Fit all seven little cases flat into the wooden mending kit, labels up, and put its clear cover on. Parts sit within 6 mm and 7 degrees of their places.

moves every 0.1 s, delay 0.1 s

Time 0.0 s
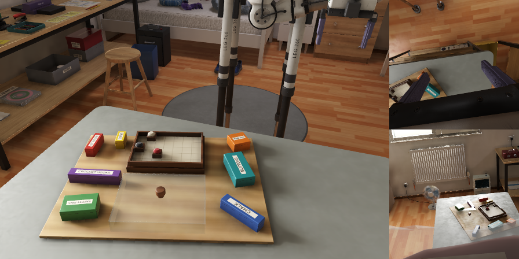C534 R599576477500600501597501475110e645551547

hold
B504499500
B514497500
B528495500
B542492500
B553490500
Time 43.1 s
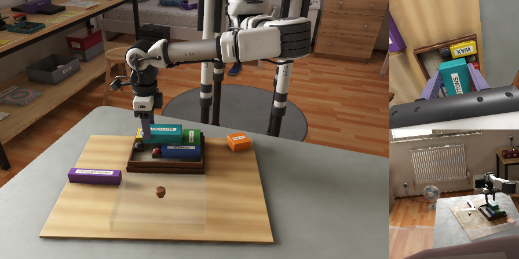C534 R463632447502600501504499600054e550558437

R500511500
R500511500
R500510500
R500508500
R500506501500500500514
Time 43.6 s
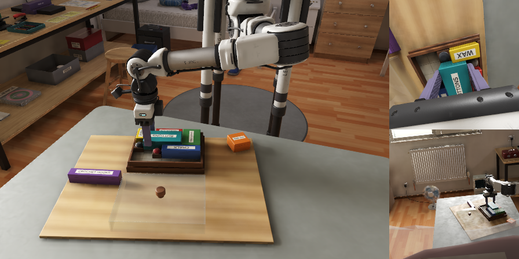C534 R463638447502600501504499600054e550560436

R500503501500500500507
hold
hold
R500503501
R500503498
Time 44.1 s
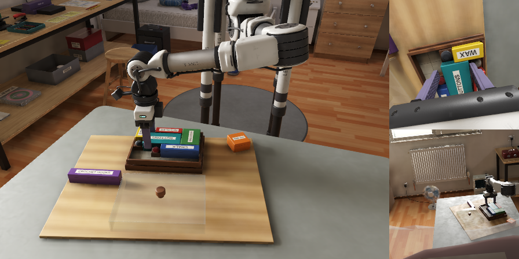C534 R463639448502600501504499600062e550561436

hold
hold
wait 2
R500487499
R503473500500501499500
R515466501500507500500
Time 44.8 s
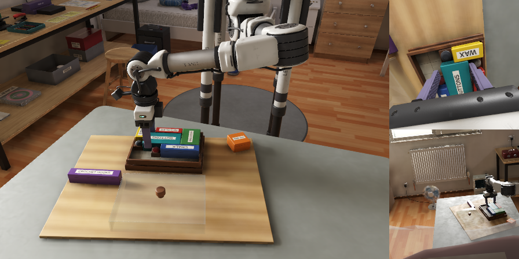C534 R463637448502600502504498600061e550561436

R528470502500514500510
R537482502499518500500
R539493502499520500500
R540501502500520500500
R541504502500520500500
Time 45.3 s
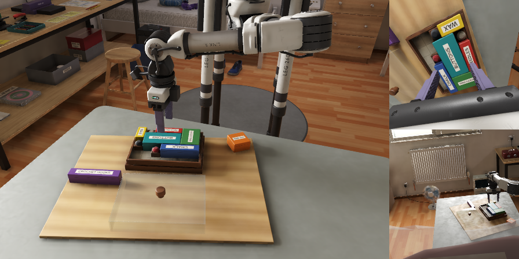C534 R477625449502600500528499596071e565554441

R541506502500520499500
R540506502500520499500
R540506502500519500500
R541506502500519500500
R541506502500520500500e540511527
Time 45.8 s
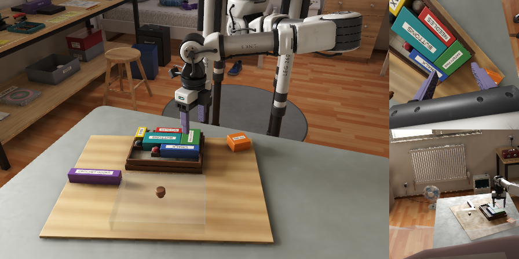C534 R498628450501600500560500580071e587557450

R540506502500520499500
R540507502500520499500
R541508503500520500500
R540510502500520500500
R538512502500519500500
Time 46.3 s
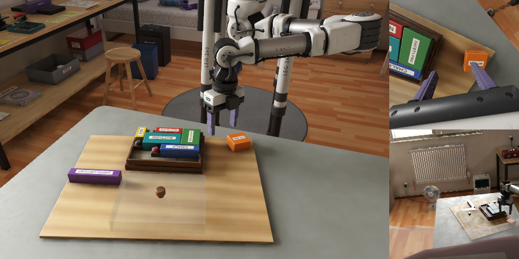C534 R519631451500600499584500554071e607562466

R530515502500515499500
R521516501500510499500
R511511500
R504504500500502500500
hold
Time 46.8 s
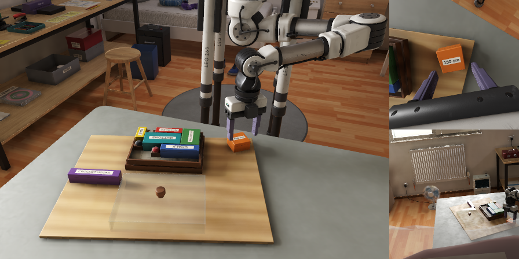C534 R532638452500600499594500533071e617566480

hold
R497504499501499500500
R494509499502499500500
R495515499
R498518499
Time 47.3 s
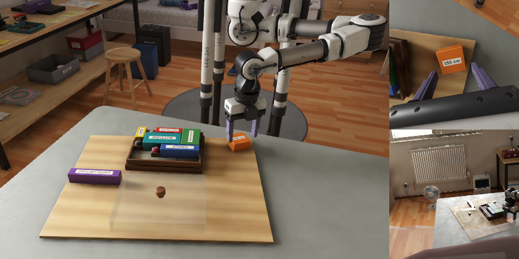C534 R531640452500600500594500533071e616567478

R500514500
R500508500
R500503500
hold
hold
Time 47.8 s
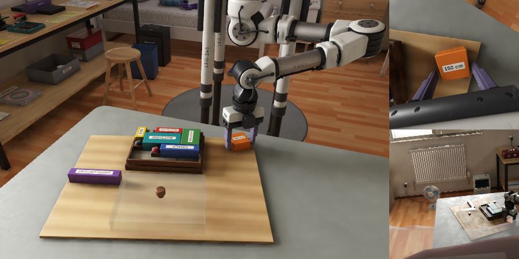C534 R531646452500600501594500533071e616570477

R500500500500500500472
hold
hold
hold
hold
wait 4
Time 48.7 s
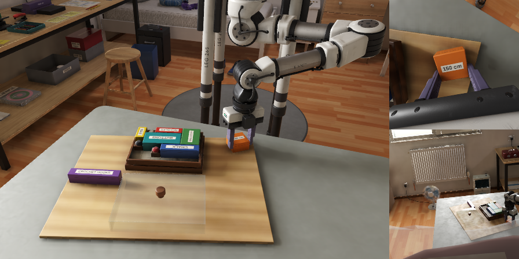C534 R531646452500600501594500533054e616570477

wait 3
R499488500
R496475499500501500500e498490499
R484466496500503500500
R470465492500505500500
R458471489500506500500
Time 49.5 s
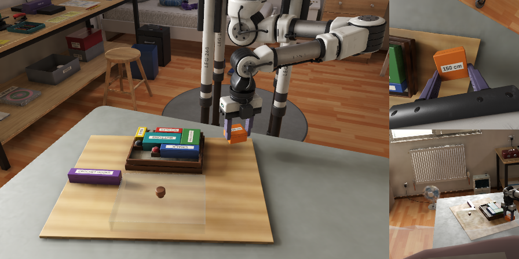C534 R526635451500600500595500530054e614567475

R451479487500507500500
R448485486500508501500
R447488486500508501500
R447490486500508501500
R448490486500509501500
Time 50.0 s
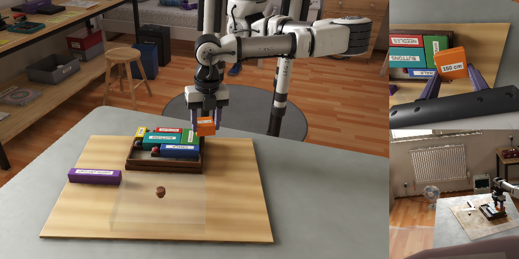C534 R501626444500600501598500518054e593561454

R448490485500509501500
R448489485500508501500
R447491486500508501500
R447494486500508501500
R450504486500508501500
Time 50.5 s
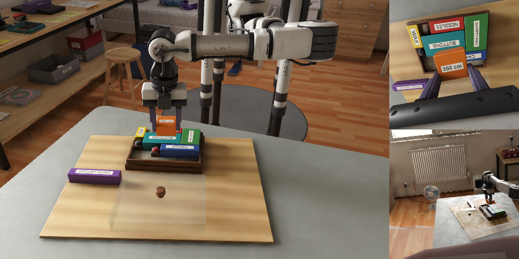C534 R474621436499600502600501502054e567560440

R455513488499507501500
R471521492499505500500
R487522496
R498516498
hold
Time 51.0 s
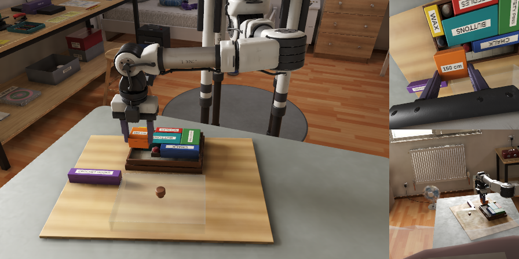C534 R458629432500600502600501494054e548564435

hold
hold
R498504499499499500500
R497507498498499500500
R497508499
R499507500
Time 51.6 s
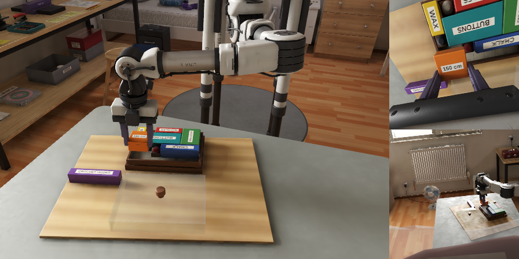C534 R457631431499600500600501494054e548565435

R500508500
R501510500
R501511501
R501511502
R500511502
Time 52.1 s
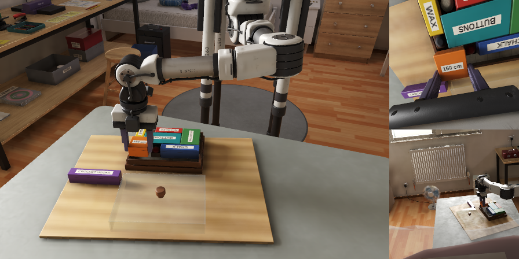C534 R457635431499600500600501494054e547567435

R500511500
R500510500
R500507500500500500514
R500504500500500500507
hold
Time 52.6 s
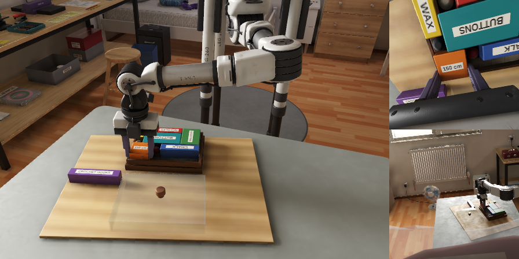C534 R457641432499600500600501494054e547570435

hold
hold
hold
hold
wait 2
R500488500
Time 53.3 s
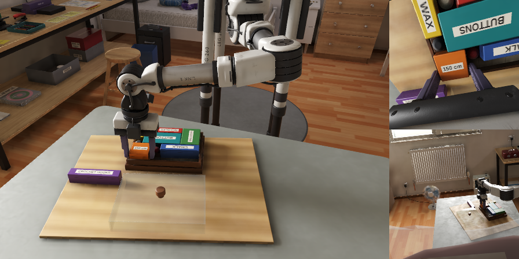C534 R457641432499600500600501494061e547570435

R499475500500499499500
R493469498500493500500
R487474496500486500482
R483483494500482500500
R482491494500481500500
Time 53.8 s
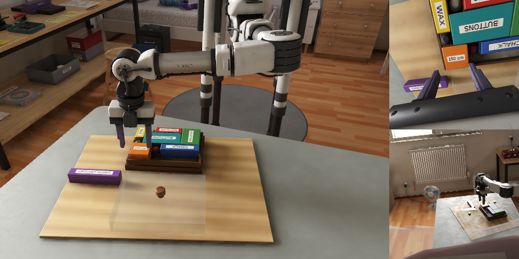C534 R455630431499600499600501504061e545565435

R482496493500481500500
R482498493500481500500
R481499494500481500500
R482501494500481500500
R482502494500481500500
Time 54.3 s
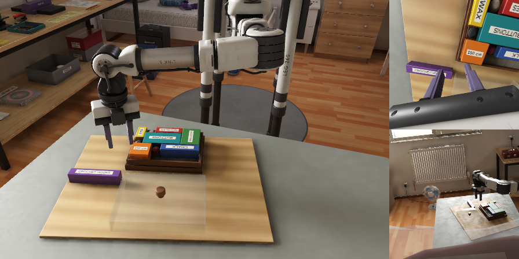C534 R445628427500600500593500538043e535563435

R482502493500481500500
R482502494500481500500
R482503494500481501500
R482503494500481501500
R482504493500481500500
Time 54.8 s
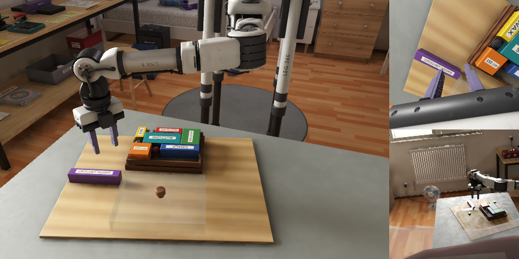C534 R436629424501600500574499567043e525564436

R482504493500481500500
R482504493500481500500
R482504494499481500500
R482505494499481500500
R482505494500481501500
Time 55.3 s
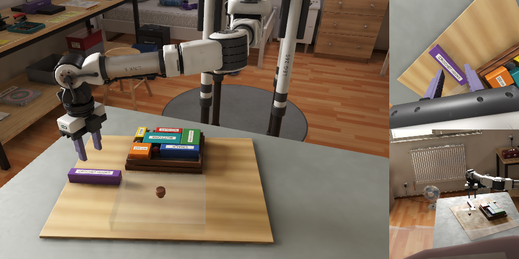C534 R427631420501600500547499588043e514565438

R482506493500481501500
R482508494500482500500
R483510494500483500500
R486511495500486501500
R491511496499490501500
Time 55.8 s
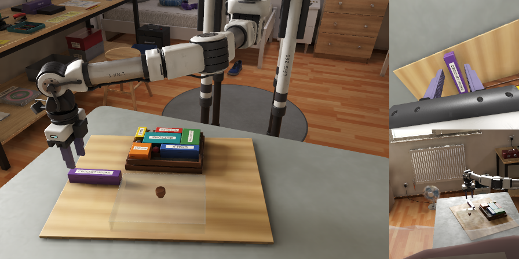C534 R417634417501600501515499599043e503569442

R495508499499494500500
R498503500500498500500
hold
hold
R502505499
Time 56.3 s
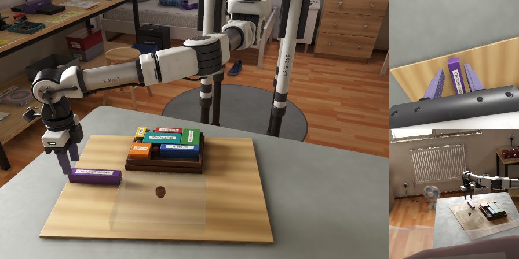C534 R415638416500600501506499600043e500571443

R504511498499500500500
R503515498
R501513499
R500510500
R500506500
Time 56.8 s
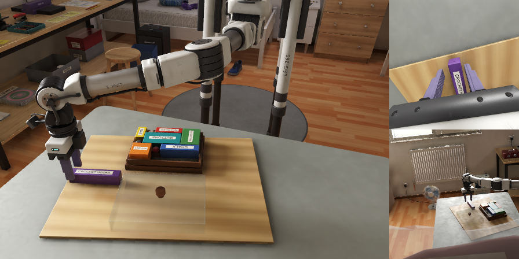C534 R416643416500600500506500600043e501573442

R500503500
hold
R500500500500500500472
R500500500
hold
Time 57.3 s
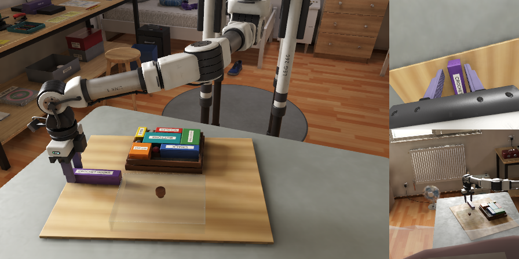C534 R416644416500600500506500600043e501574442

hold
hold
hold
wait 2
R500486500
R500471500
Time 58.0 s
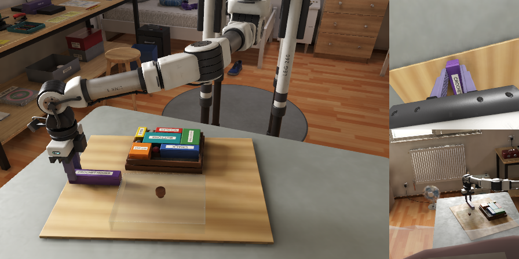C534 R416644416500600500506500600026e501574442

R503456501
R509451503
R526459507
R543473512501500499500
R553488514
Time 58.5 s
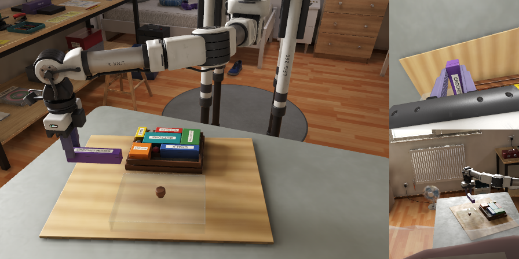C534 R420625417500600499506501600026e508563441

R555496516502501499500
R556502516e557497492
R556504516502500499500
R556507516
R553508515
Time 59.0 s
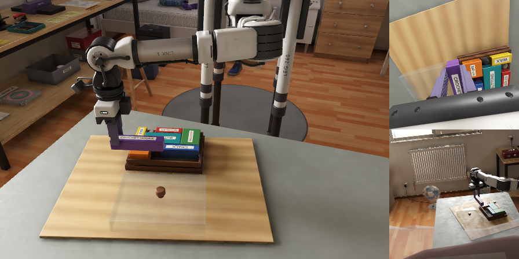C534 R448622425501600501506499600026e537558436

R542511512501500499500
R528513508
R514510505
hold
hold
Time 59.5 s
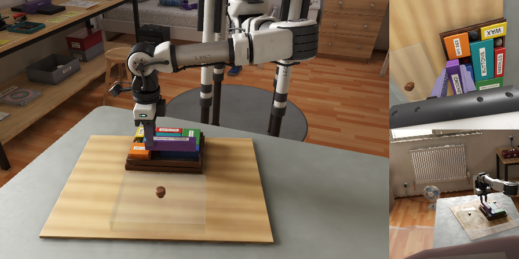C534 R467627431502600502506498600026e555559437

hold
R504505499500501502500
R507509500500502503500
R506510500
R503508500
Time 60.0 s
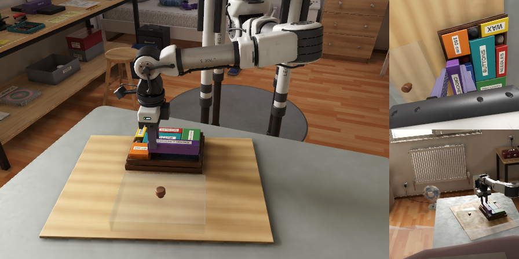C534 R469629431499600502508498600026e558560438

R500508500500500500500
R500510500
R499511501
R498511502
R498511502
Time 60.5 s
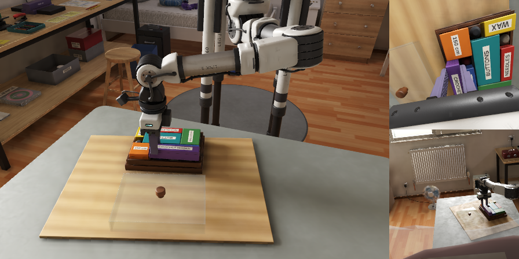C534 R469634431499600502508498600026e559562437

R500512501
R500510500
R500506500500500500514
R500503500500500500507
hold
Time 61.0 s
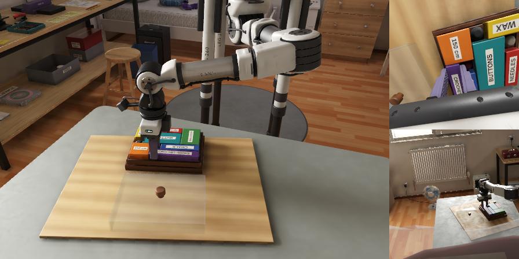C534 R468639431499600502508498600026e558565437

hold
hold
hold
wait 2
R500491501
R501479497
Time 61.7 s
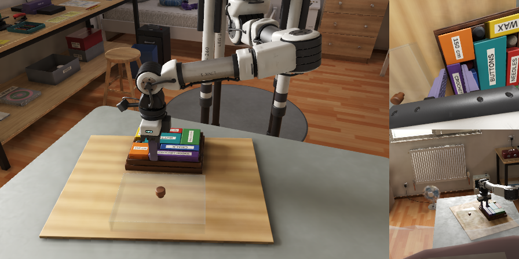C534 R468638431499600502508498600033e558565437

R503469485
R506469473500500500511
R508477461
R509488455499500499500
R509496452
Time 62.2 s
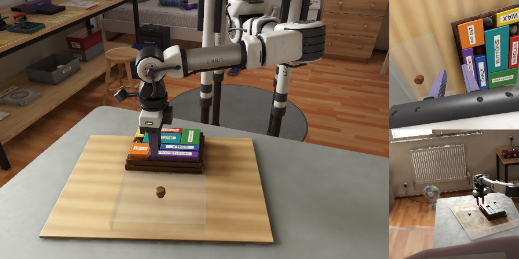C534 R471626418499600502508498600033e559560438

R510501452499500499500
R510507453499500499500
R509512458
R506516470
R503517483
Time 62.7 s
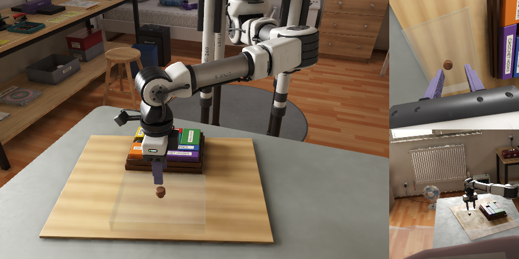C534 R476628395500600501508499600044e556563437

R501512494
hold
hold
R500499500
hold
hold
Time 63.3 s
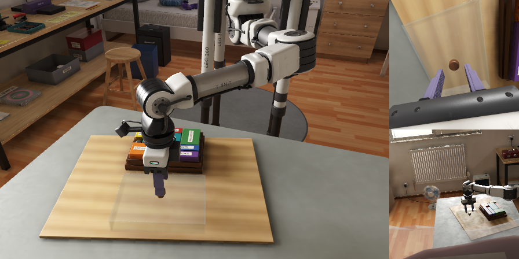C534 R476632393500600501508499600044e555565436

R499505499
R498511499
R499517499501500501500
R499519500
R500516500500500500500
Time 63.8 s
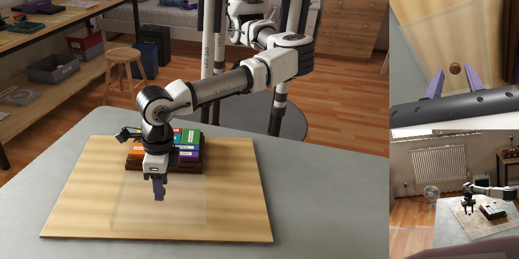C534 R476637392499600501508499600044e554567436

R500509500
R500504500
hold
hold
R500500500500500500468
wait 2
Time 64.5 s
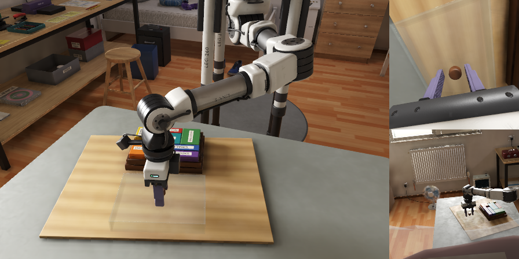C534 R476641392500600501508499600044e554570436

hold
hold
hold
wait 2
R500489500
R500477502
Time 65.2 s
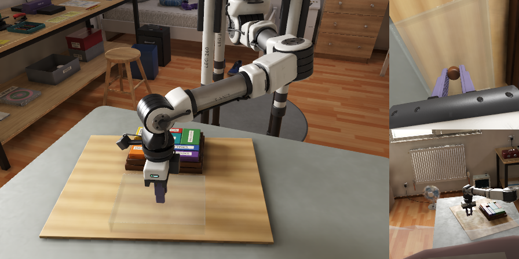C534 R476640392500600501508499600023e554570436

R500466511
R500464523500501500500
R500471536
R500482545
R500491550501501500500
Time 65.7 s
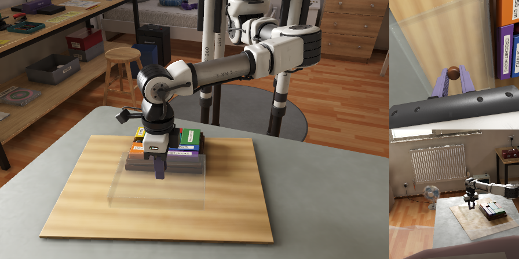C534 R476626401500600501509499600023e558561437

R500496552
R501497552501501501500
R500498552
R500500550501501500500e507498502
R500501548
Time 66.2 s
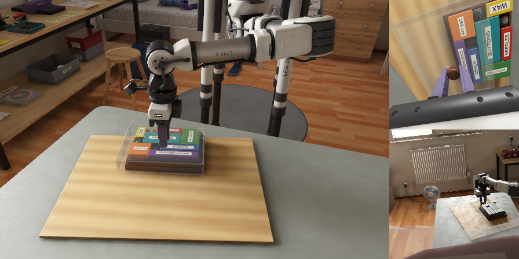C534 R476624427499600501510499599023e566556440

R500503538501501500500
R500504526
R500503513
hold
R500500501
